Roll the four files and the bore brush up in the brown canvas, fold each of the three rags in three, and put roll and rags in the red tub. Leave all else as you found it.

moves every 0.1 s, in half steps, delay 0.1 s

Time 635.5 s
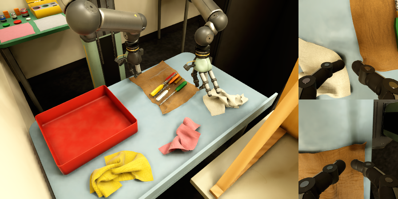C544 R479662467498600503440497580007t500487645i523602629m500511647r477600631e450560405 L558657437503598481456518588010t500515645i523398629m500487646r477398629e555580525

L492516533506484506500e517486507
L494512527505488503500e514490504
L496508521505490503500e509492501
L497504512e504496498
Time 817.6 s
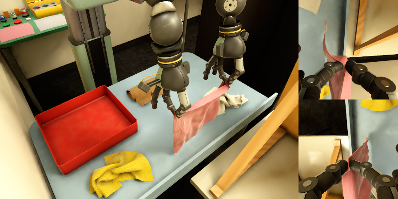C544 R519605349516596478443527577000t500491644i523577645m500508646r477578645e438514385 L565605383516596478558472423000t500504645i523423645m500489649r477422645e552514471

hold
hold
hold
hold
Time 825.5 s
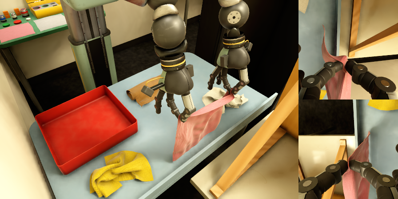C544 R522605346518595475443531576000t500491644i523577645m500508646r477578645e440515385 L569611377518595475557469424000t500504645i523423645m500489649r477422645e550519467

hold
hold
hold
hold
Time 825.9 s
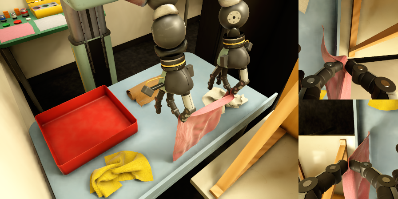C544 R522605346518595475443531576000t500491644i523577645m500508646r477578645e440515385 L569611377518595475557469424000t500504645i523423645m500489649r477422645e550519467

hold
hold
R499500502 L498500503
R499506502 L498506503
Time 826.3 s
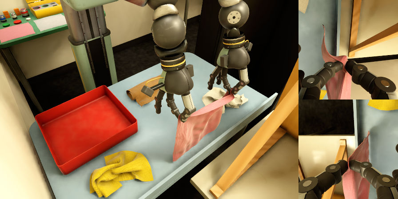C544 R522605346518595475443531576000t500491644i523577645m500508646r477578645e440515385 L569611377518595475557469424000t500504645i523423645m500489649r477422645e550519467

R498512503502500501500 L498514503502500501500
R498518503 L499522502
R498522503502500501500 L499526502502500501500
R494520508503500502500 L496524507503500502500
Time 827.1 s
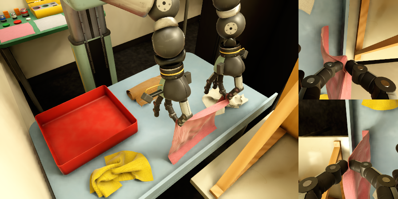C544 R521612348516596479442527577000t500491644i523577645m500508646r477578645e441519385 L567619380516596479558473423000t500504645i523423645m500489649r477422645e550523466

R476526529507500504500 L477526531507500504500
R476528529508500506500 L475528531508500506500
R473530533508500506500 L476530532508500506500
R473526533508500506500e503508499 L476526532508500506500
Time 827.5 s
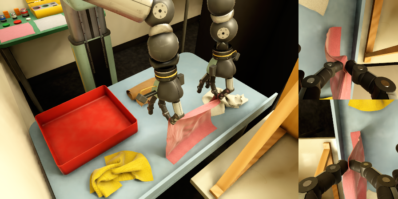C544 R516617354513598483442522578000t500491644i523577645m500508646r477578645e439521383 L563624386513598483558478422000t500504645i523423645m500489649r477422645e551525468

R476524532507500507500 L476524532507500504500
R478522529506500506500 L477522531507500504500
R480524527505500503500 L480524530506500506500e500510500
R481522521505500503500 L484522521504500505500
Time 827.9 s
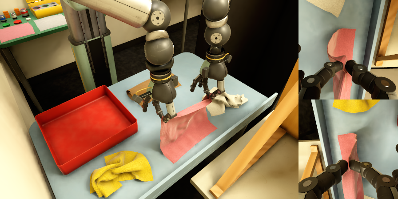C544 R511624361508599488441514579000t500491644i523577645m500508646r477578645e438522382 L557631393509599488559486421000t500504645i523423645m500489649r477422645e553528469

R486520514 L488520514503500502500
R494516508 L494516508
R499518502 L498518503
R502516497 L501516498
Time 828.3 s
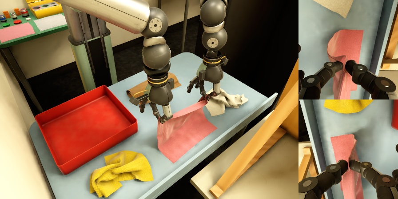C544 R509629363507599490441512580000t500491644i523577645m500508646r477578645e437525382 L556636395507599490559488420000t500504645i523423645m500489649r477422645e553529469

R503518495 L504518493
R508526484498500499500 L510526485497500498500
R517532475495500497500 L518532476495500497500
R523536469493500493500 L524536471493500493500
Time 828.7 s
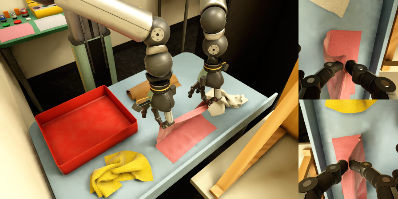C544 R511634361508599489441513580000t500491644i523577645m500508646r477578645e439529383 L558641393508599489559486421000t500504645i523423645m500489649r477422645e552533467

R523538465491500492500 L525538466491500492500
R522536467492500494500 L525534466492500494500
R523532469492500494500 L523530469492500494500
R520528473492500494500 L520530473492500494500
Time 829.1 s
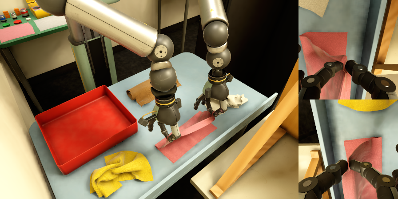C544 R517642353512598484442520579000t500491644i523577645m500508646r477578645e444536385 L564649385512598484559480421000t500504645i523423645m500489649r477422645e547541463

R517526475493500496500 L518526476493500496500
R513520480495500497500 L513520480495500497500
R508512488495500497500 L509512489496500495500
R502504497 L502504497
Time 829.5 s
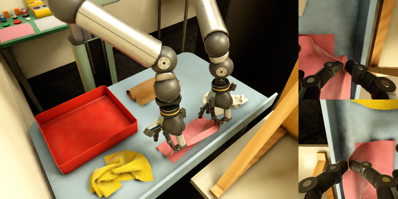C544 R521648347515597480442525578000t500491644i523577645m500508646r477578645e448543389 L567655379515597480558475422000t500504645i523423645m500489649r477422645e542548459

hold
hold
hold
hold
R496504502502500501500 L498502506502500501500
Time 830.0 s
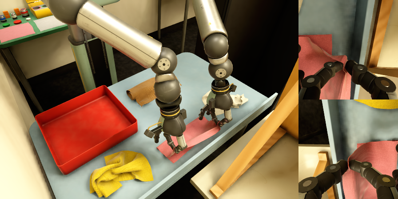C544 R522648347515597479442526577000t500491644i523577645m500508646r477578645e449544390 L568655379516597479557474422000t500504645i523423645m500489649r477422645e541549459

R496510502 L496506509
R495516504503500502500 L492510512503500502500
R493522507505500503500e518540524 L490512515505500503500
R488526514507500504500 L485514519507500504500e485526497
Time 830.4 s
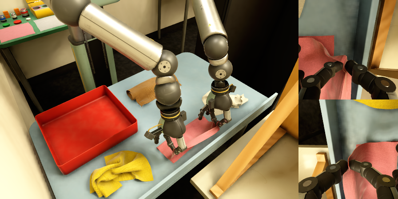C544 R521650347515597480442525578000t500491644i523577645m500508646r477578645e450546391 L567657379515597480558475422000t500504645i523423645m500489649r477422645e540550458

R482526519507500504500 L482514524507500504500e492524502
R480524527507500504500 L480516530508500506500e492516502
R473526533506500506500 L479516532508500506500
R473528533506500506500 L479516532507500504500
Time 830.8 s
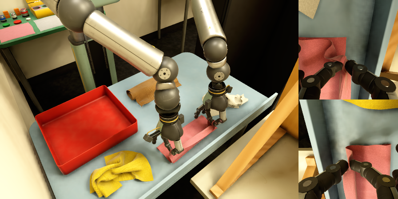C544 R519656350511598485441519579000t500491644i523577645m500508646r477578645e451551393 L565660383512598485558481421000t500504645i523423645m500489649r477422645e540553459

R476524529507500504500 L480514530506500506500
R477522528507500504500 L481512528506500506500
R479520524505500503500 L483512525505500503500
R482516524505500503500 L486510522505500503500
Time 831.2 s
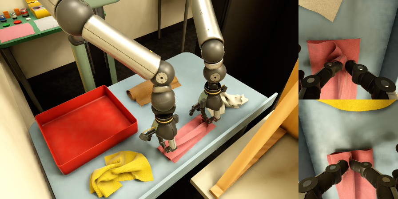C544 R514663357507599490441512580000t500491644i523577645m500508646r477578645e449554392 L560664390507599490559488420000t500504645i523423645m500489649r477422645e542554461

R483510518505500503500 L488508518505500503500
R488508514505500503500 L493506514505500503500
R492506509 L495504511
R494502506502500501500
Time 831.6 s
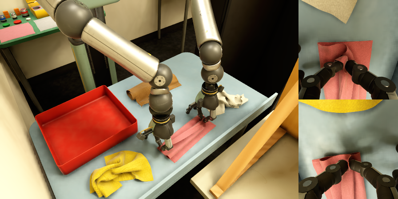C544 R511666361505600494440508580000t500491644i523577645m500508646r477578645e449555392 L558667394504600494559493420000t500504645i523423645m500489649r477422645e542555461

L497498505
hold
hold
hold
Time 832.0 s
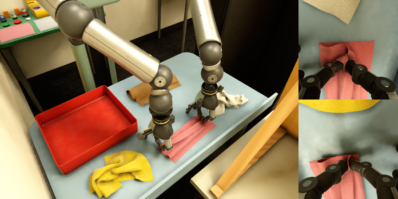C544 R511667361504600495440507580000t500491644i523577645m500508646r477578645e449556392 L557667394504600494559493420000t500504645i523423645m500489649r477422645e542555461

hold
R499490497498500499500 L502492501495500504500
R506482492495500497500 L507486497490500508500
R512472482493500496500 L513476492484498513500
R517466475492500494500 L515470488477498516500
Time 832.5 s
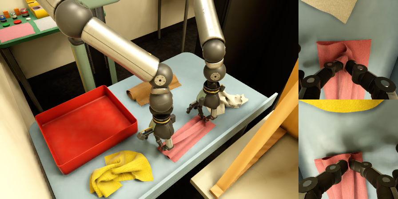C544 R512665359506600493440509580000t500491644i523577645m500508646r477578645e449555392 L558665393500599489560491420000t500504645i523423645m500489649r477422645e545554463

R519464474490500493500 L516468487473500518500
R518466476490500493500 L516470487473500518500
R515468477491500492500 L516472487473498518500
R513474477489500491500 L515474488475496517500
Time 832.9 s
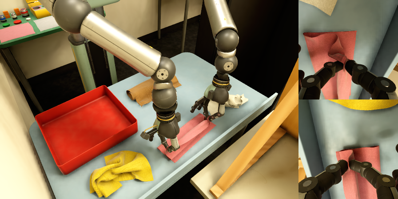C544 R517658354510599487441516579000t500491644i523577645m500508646r477578645e449551391 L562660390489596473562486423000t500504645i523423645m500489649r477422645e555552474

R513476477488500492500 L516474487472494517500
R515474477488500492500 L516476487472494517500
R514476478489500491500 L517478489473496516500
R509480482489500491500 L514478490477496513500
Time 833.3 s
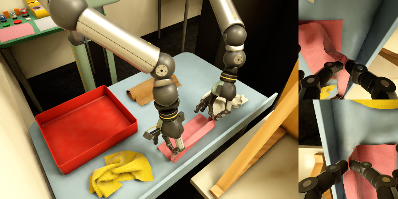C544 R521652348516596478442527577000t500491644i523577645m500508646r477578645e447548389 L566654385478585452568478430000t500504645i523423645m500490649r477422645e561555484

R506486487492500494500 L508484491483496511500
R504488491493500496500 L504488493488496507500
L501494498493498503500
hold
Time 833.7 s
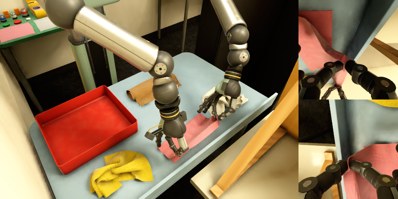C544 R523650345520594472444534575000t500491644i523577645m500508646r477578645e446546388 L568651383473577443571475434000t500504645i523423645m500490649r477422645e563558489

R496498502
L496498502
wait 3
R496498499 L494498501
hold
hold
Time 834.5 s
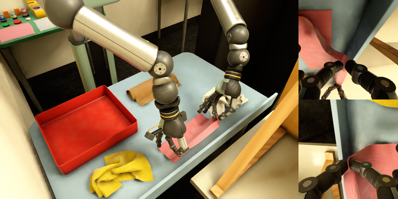C544 R523650345520594472444534575000t500491644i523577645m500508646r477578645e446546388 L568651383473577442571475434000t500504645i523423645m500490649r477422645e564558490

hold
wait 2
L499498502499500497500
L497498501501504496500
L497498501500508493500
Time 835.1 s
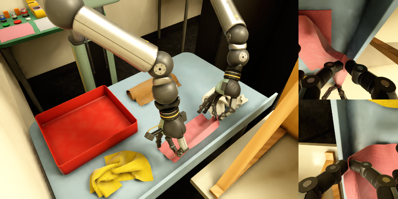C544 R523650344520594472444534575000t500491644i523577645m500508646r477578645e446546388 L568651383474577442571475434000t500504645i523423645m500490649r477422645e564558490

R497500501 L498498499502510489500
L498500499503512485500
R496502499 L496502499502514482500
L496502499503516481500
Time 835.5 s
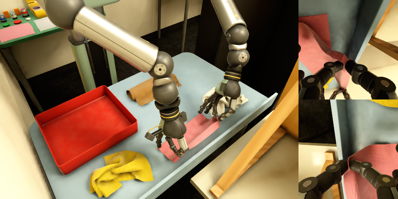C544 R523650344520594473444534575000t500491644i523577645m500508646r477578645e446547388 L568652383476580445564470429000t500504645i523423645m500490649r477422645e563556488

R497500501 L498500499504520479500
R497500501 L497502498504522479500
R496502499 L496504499504522479500
R496502499 L497502501505522477500
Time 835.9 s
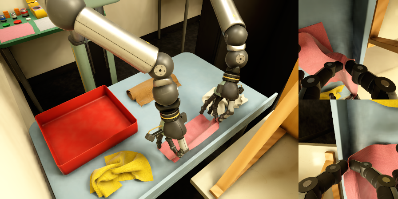C544 R524651344521594473444534575000t500491644i523577645m500508646r477578645e446547388 L568653382481585451545463419000t500504645i523423645m500490649r477422645e561554483

R496502502 L497502501507524476500
R496502502 L498502499507524478500
R497502501 L496504499506522480500
R496502499 L496502499506522480500
